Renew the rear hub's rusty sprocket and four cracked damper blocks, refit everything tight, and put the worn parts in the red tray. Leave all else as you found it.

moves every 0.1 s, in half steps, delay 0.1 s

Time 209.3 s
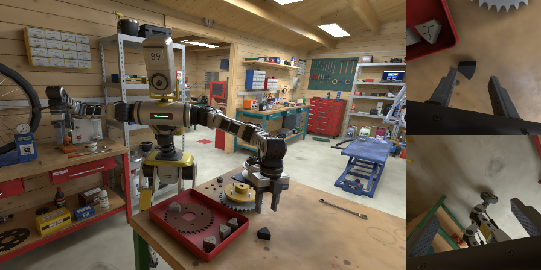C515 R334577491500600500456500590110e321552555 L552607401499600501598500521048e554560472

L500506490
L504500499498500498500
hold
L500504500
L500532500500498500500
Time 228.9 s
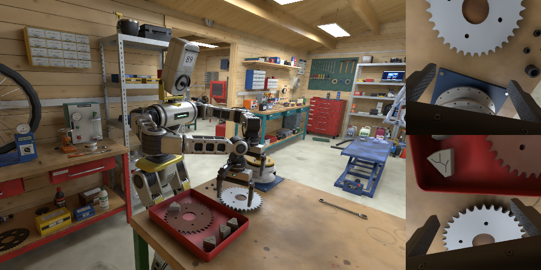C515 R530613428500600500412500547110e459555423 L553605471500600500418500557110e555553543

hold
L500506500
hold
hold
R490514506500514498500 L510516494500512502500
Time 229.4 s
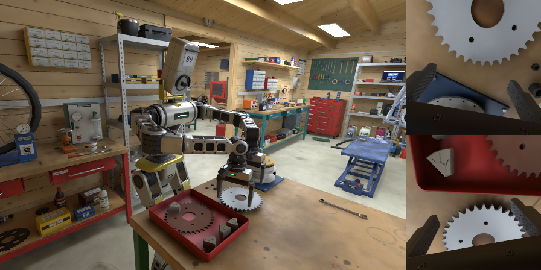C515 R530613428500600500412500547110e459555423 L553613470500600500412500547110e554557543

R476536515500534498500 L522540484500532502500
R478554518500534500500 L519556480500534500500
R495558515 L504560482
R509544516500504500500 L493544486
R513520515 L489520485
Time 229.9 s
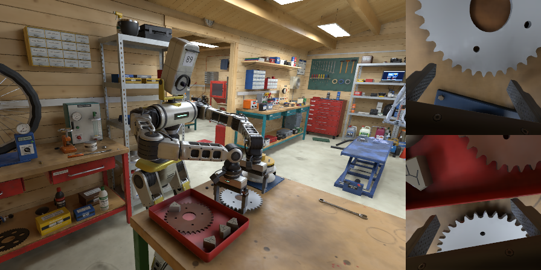C515 R527623431500600500422500563110e456559422 L556623467500600500422500563110e551562539

R511504515 L489504485
R508498512 L490500488
R508498510 L494500490
R508498510 L492500488
R510498510 L490500488
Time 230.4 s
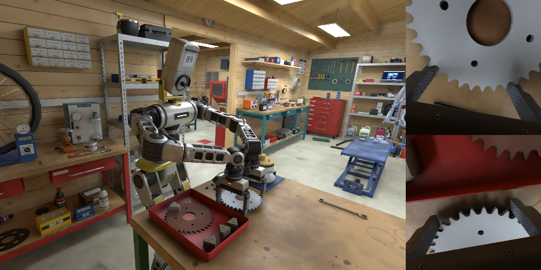C515 R529626434500600499422501563110e459561424 L554626464500600500422500563110e548563536

L488498487498500502500
R510486512 L488486487
R510464512 L488464487
R509442514 L490442490
R511432517 L489432494
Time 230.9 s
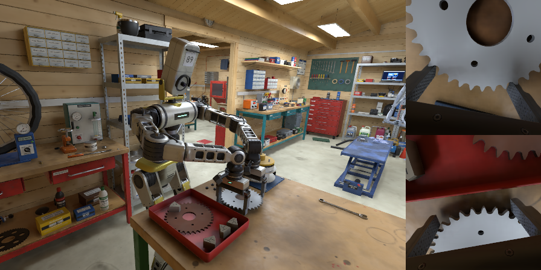C515 R530623434499600498422500563110e459559424 L554624464501600502422499563110e548562535

R515430524 L494428499
R520422531 L500422508
R524416540 L504416517
R527412547 L507412522
R528412549 L509412524
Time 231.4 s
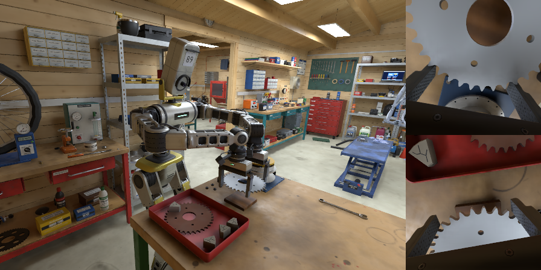C515 R532606438499600498423500563110e462552424 L556606468501600502422500563110e552553539

R528414549 L509412524
R532418552 L510418529
R535424557 L513424534
R539444566 L519444543
R543468575 L524468550
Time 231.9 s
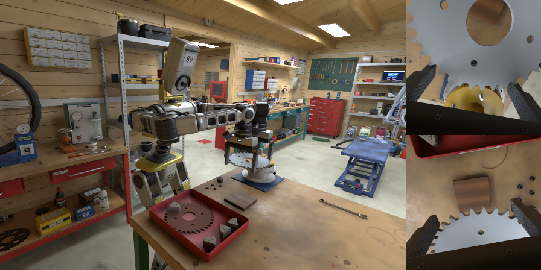C515 R538586448498600498423500563110e470542430 L562586478501600501422500562110e557543548

R548486580 L528486557
R549492583 L530492560
R549492584 L528492559
R547492582 L528492559
R547494582 L528492559
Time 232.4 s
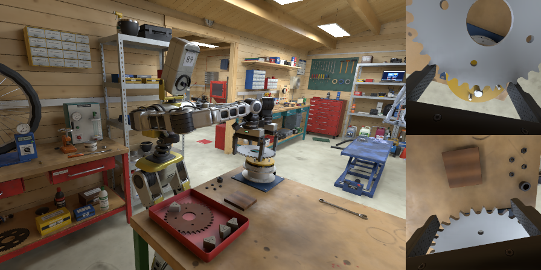C515 R547583463498600498423500563110e483540441 L572583493501600501422500562110e563543564

R547494582 L528492559
R547494582 L528492559
R547494582503498495500 L528494557
R540504570 L521506546
R530522552 L510524527
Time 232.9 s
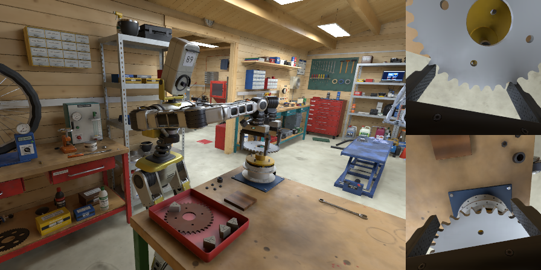C515 R559583483498600498422500563110e494539458 L584583513501600501421500562110e566544581

R518538531 L498536508
R510544519 L491542494
R507530514 L488530489
R507510514 L488510489
hold
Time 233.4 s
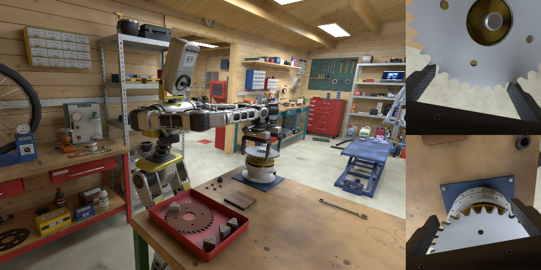C515 R563592488498600498422500563110e497544462 L587592519501600501421500562110e566549586

hold
hold
R503496513 L484496488
R501498513 L482498488
R502504511 L483504486
R506508511 L487508487
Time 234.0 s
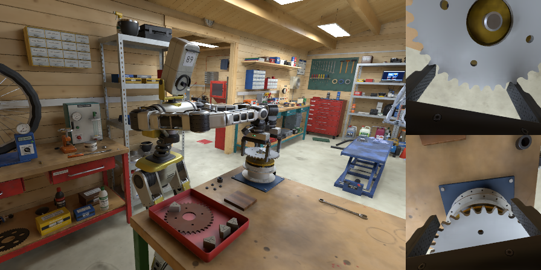C515 R562593488499600498422500563110e496544462 L586593519501600501421500561110e566549587

R508510512 L488510487
R507510514 L488508489
R505508513 L486508489
R505508513 L486510489
R508510512 L488510487
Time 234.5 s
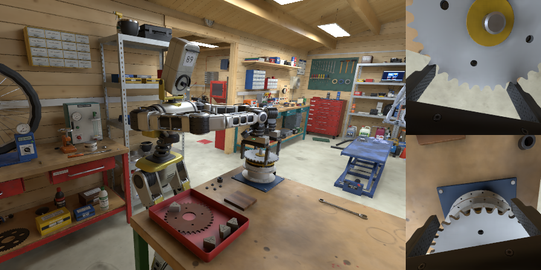C515 R562597488498600498422500563110e496546461 L586597519501600502421500561110e566551587

R508510512 L488510487
R507510514 L488508489
R505508513 L486508489
L486504489
R505502513
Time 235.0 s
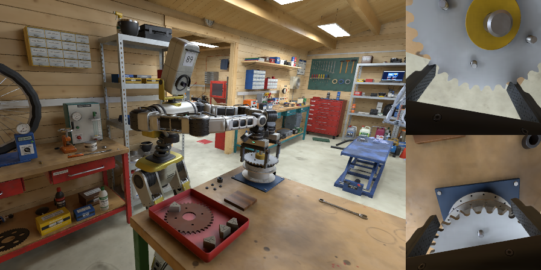C515 R562601488499600498422501563110e496548461 L586601519502600501421501561110e565552587

hold
hold
R498494502 L496496499
R490478492 L502480509497504503488
R490438490502496498500 L506440511500510502500
R488406491502492500500 L495408503500518502468
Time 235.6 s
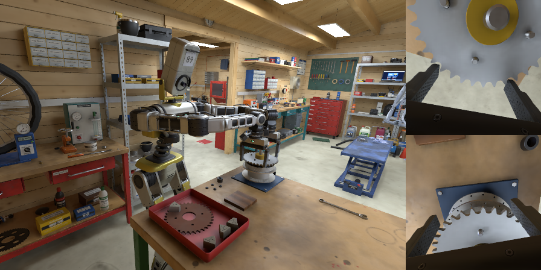C515 R561598487500600499422501562110e495547458 L586598520500600500422500563098e565552588

R456414476500488500500 L460414477500532500500
R420444454500486500500 L425444451500542500475
R395472438500484500500 L400474433500544500500e500472455
R385488436500484502500 L390492431500542500479e497472446
R381496435500484502500e402488407 L388504432500542500500e494482435
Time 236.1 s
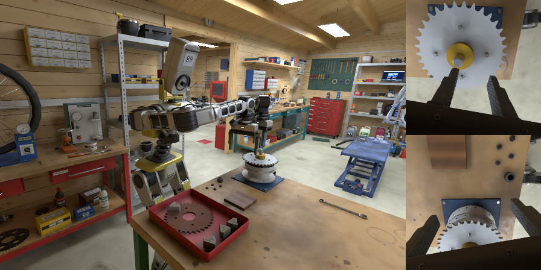C515 R543581477501600499415502552110e484539443 L570582509500600500447500585031e565544581

R379498435502486502500e391488417 L388510430500542502500
R379498435502486502500e387498428 L390524431500542502500
R379498435502484502500 L394542432500542500500
R382498433500484502500 L401558437500542500500
R381498435499484504500 L408568443500542502500
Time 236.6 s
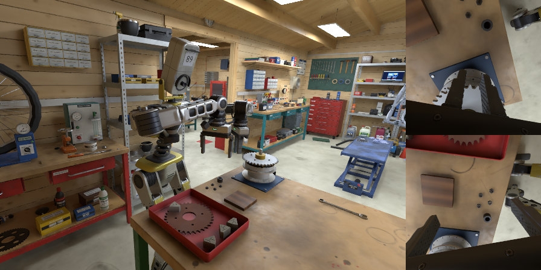C515 R514580462502600500409501541110e455538422 L543587493500600500480500598023e563543561

R381496435500484502500 L424586453500542502500
R379496435500486502500 L443598463498538500500
R379498435500486502500 L460588475498528500500
R381498435502484502500 L477566485498518500500
R381498435502484502500 L491536494
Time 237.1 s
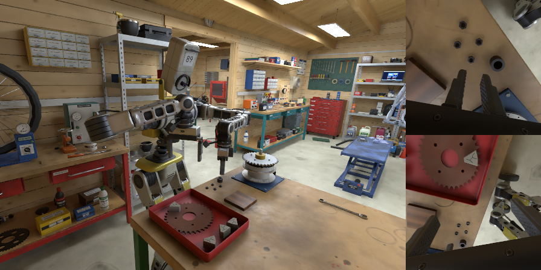C515 R479579443501600500404502526110e418543417 L524611481500600500517500599023e556554546

R381496435500484502500
R381496435500484502500
R381496435500486502500
R381498435500486502500
R391498439500486502500
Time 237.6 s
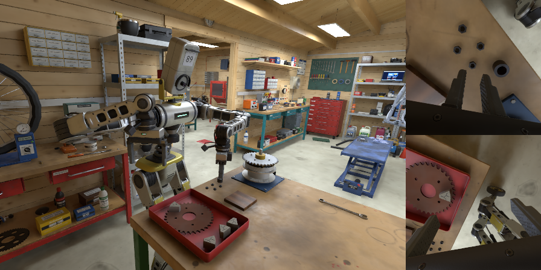C515 R448578426501600500401501513110e383548431 L523614481500600500518500598023e556557545

R430498462
R474500486
hold
hold
R498500500 L498530498500502500497
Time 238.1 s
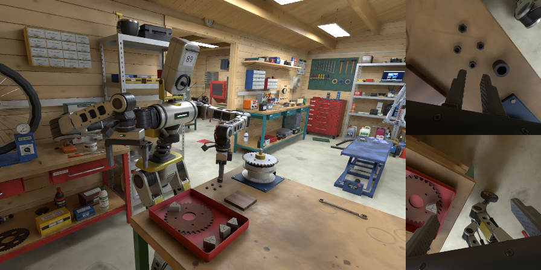C515 R436577419501600500400501508110e373550440 L523614481500600500518500598023e556556545

L498560498
L498564498
L500546498
L500524500
L500508500500500500500
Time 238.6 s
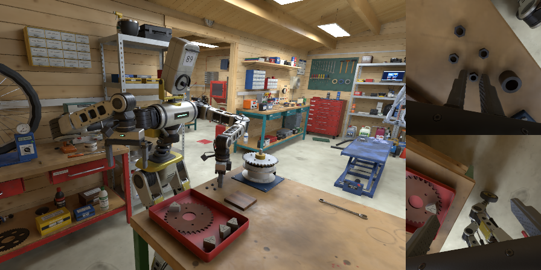C515 R436577419500600500400500508110e373550440 L523626480500600500519500598020e555562545

hold
R500500500500498500500
hold
hold
L500500500500500500480
hold
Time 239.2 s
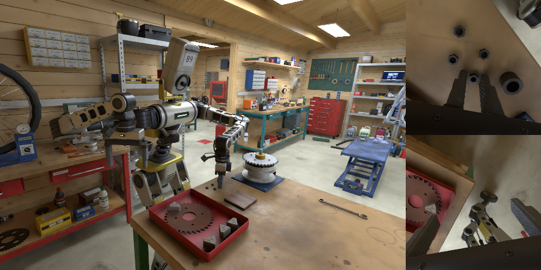C515 R436577419500600500400500507110e373550440 L523627480500600500519500598020e554563545

hold
hold
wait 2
L500494500
L500466500500496500500
L505434503500488500500
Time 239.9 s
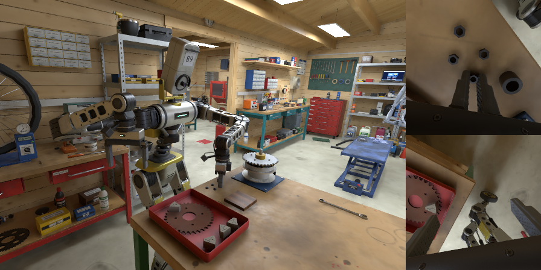C515 R436577419500600500400500507110e373550440 L523626480500600500519500598012e554563545

L526410520500474500500
L549402537502462500500
L568402552502456500500
L579410560502454500500
L587424568502454500500
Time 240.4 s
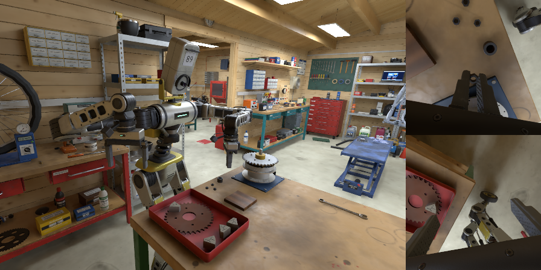C515 R436577419500600500400500507110e373550440 L534601489500600500489500599012e560552554

L593440572502454500500
L598458577500456500500
L598474577500458500500
L580490563502466500500
L558498542502476498500
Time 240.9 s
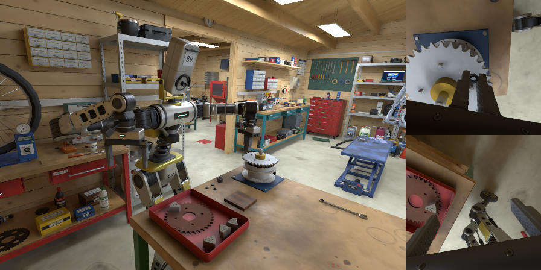C515 R436577419500600500400500507110e373550440 L557589506499600500453500588012e565546577

L530502521500488498500
hold
hold
hold
hold
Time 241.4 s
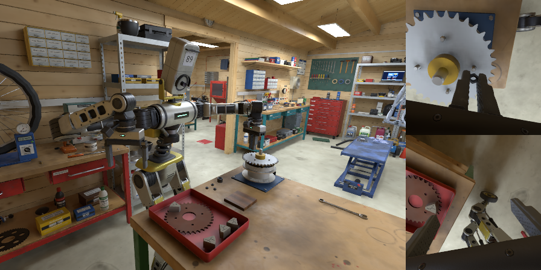C515 R436577419500600500400500507110e373550440 L565589512500600500443500582012e566546583

hold
hold
L498500498
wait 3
L500520502
L500538502
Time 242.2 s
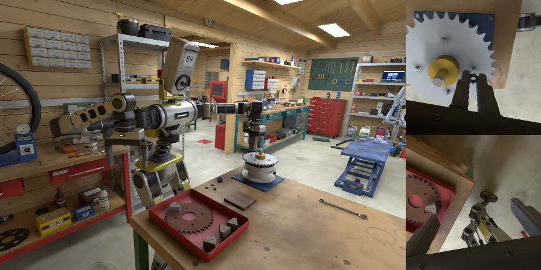C515 R436577419500600500400500507110e373550440 L565589512500600500444500583012e566546583

L500538502
L500526500
L500514500
L500506500500508500500
L500502500500546500500
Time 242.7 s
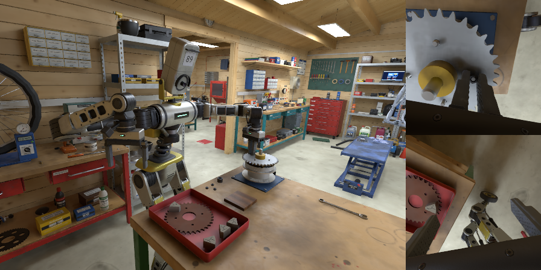C515 R436577419500600500400500507110e373550440 L565596512500600500444500583012e566549584

L500502500500588500500
L500502500500608500500e500496502
L500502500500612500500
L500502500500614500500
L500502500500614500500
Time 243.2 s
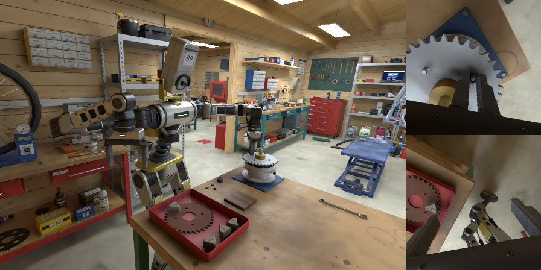C515 R436577419500600500400500507110e372550440 L565596512500600500514500599012e566549584

L500502500500612500500
L500502500500612500500
L500502500500612500500
L500502500500612500500
L500502500500614502500
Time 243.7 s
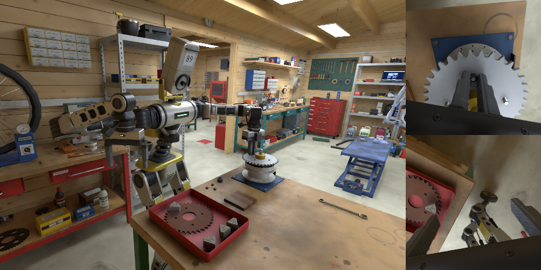C515 R436577419500600500400500507110e372550440 L565597512500600500593500537012e566549584

L500502500500614502500e502498500
L500502500500612500500
L500502500500612500500
L500502500500612500500
L500502500500612500500
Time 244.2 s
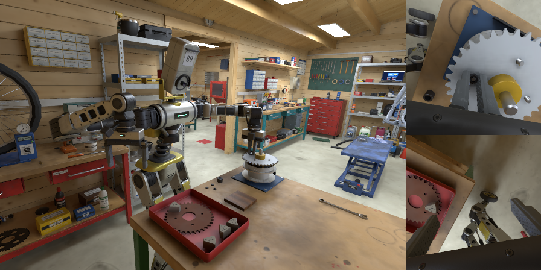C515 R436577419500600500400500507110e372550440 L565597512500600500579500438012e566550584

L500502500500612500500
L500502500500612500500
L500502500500612500500e502494500
L500502500500612500500
L500502500500614500500
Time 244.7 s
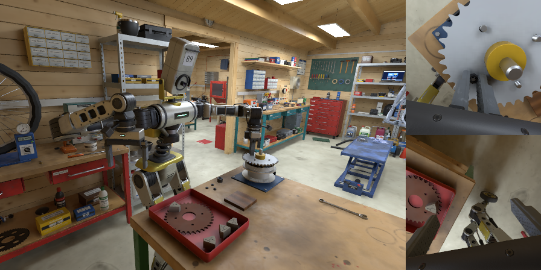C515 R436577419500600500400500507110e372550440 L565597512500600500497500400012e566550584

L500502500502614500500
L500502500502612500500
L500502500500604500500
L500500500500566500500
L500500500500524500510
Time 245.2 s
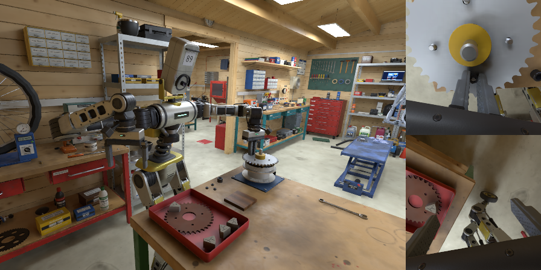C515 R436577419500600500400500507110e372550440 L565597512500600500408500460012e566550584

L500500500500504500507
hold
hold
L500500500500492500500
L500500500500452500500
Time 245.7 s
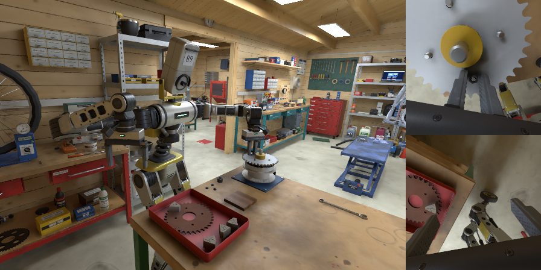C515 R436577419500600500400500507110e372550440 L565597512500600500405500470019e566550584

L500500500500408500500
L500498500500386500500
L500498500500382500500e502494500
L500500500500382500500
L500500500500382500500
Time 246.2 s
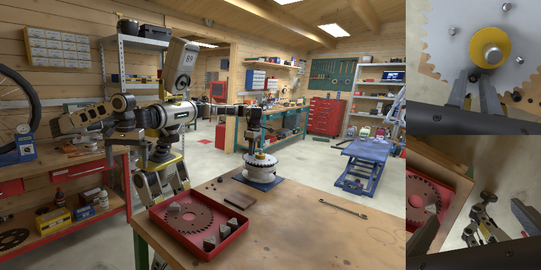C515 R436577419500600500400500507110e372550440 L565597512500600500453500412019e566550584

L500500500500382500500
L500500500500382500500
L500500500500384500500
L500500500500384500500
L500500500500382500500e502496500
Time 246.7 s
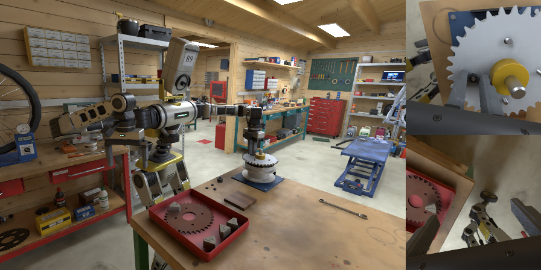C515 R436577419500600500400500507110e372550440 L565597512500600500557500418019e566550584

L500500500500382500500
L500500500500382500500
L500500500500382500500
L500500500500382500500
L500500500500382500500e502496500
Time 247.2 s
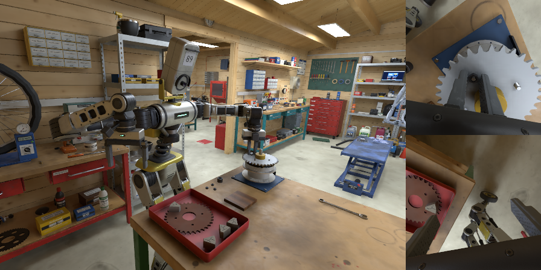C515 R436577419500600500400500507110e372550440 L565597512500600500599500513019e566550584

L500500500502384500500
L500500500502384500500
L500500500500382498500
L500500500500382498500
L500500500500382500500e502496500
